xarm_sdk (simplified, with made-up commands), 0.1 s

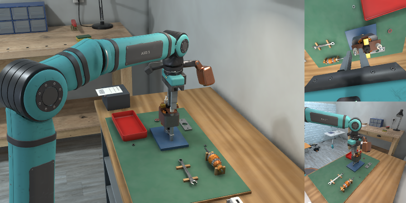R 557 400 180, 0 0 -100, -3 100 0, 23. Camera 218 -686 728, 21 88 -43, 97 -24 -1
arm.set_servo_cartesian([556.7, 400.5, 180.1, -180.0, -0.3, -178.5])
arm.set_gripper_position(177)

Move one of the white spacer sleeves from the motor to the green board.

arm.set_servo_cartesian([556.9, 400.9, 166.6, -180.1, -0.2, -178.5])
